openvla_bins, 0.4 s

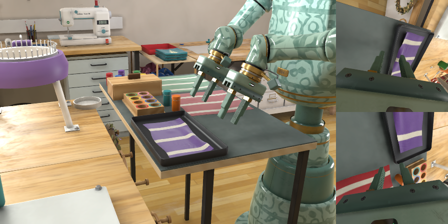R 104 -55 1129, -44 89 14, -82 -33 -46, 39. L 170 13 953, -44 89 15, -83 -33 -45, 39. Base. Camera 427, 1 -94 -35

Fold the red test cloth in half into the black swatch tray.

145 111 169 139 138 103 97 144 110 168 140 138 103 97 128 128 128
